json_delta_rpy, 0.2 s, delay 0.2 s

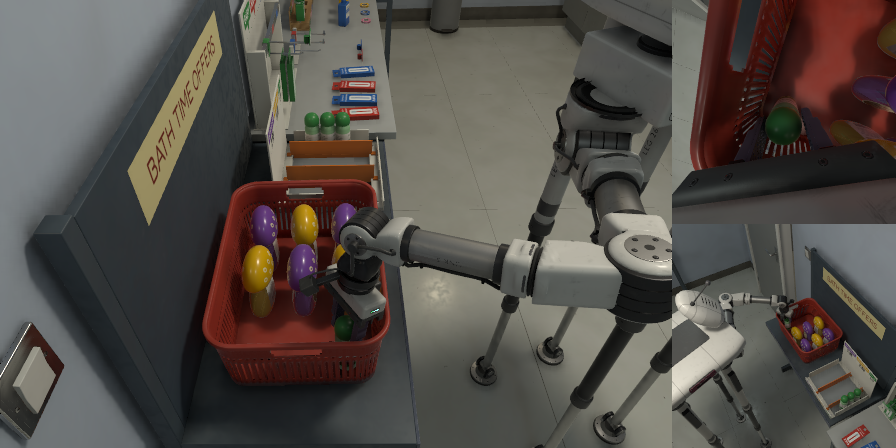R 741 72 107, 17 5 -98, 25 -97 0, 47. Base. Camera 908 552 839, -22 -70 -68, -95 33 -2

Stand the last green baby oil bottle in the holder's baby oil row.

{"arm": {"position": {"x": 0.0, "y": 0.0, "z": 13.8}, "grip": 0.34}}
